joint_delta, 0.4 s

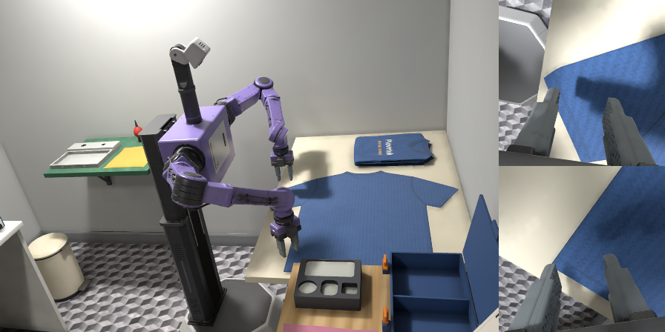R joints 125 61 33 120 73 71 -105, 420 -288 68, 0 0 -100, 70 72 0, 44. L joints 107 67 53 141 -79 -84 11, 320 208 74, 0 -1 -100, 100 5 0, 44. Torso joints 740. Base. Camera 756 -1526 1068, -29 84 -45, 96 24 -17

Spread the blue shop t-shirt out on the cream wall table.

R493505497490500494502500 L472478503498473508490500 B500500500
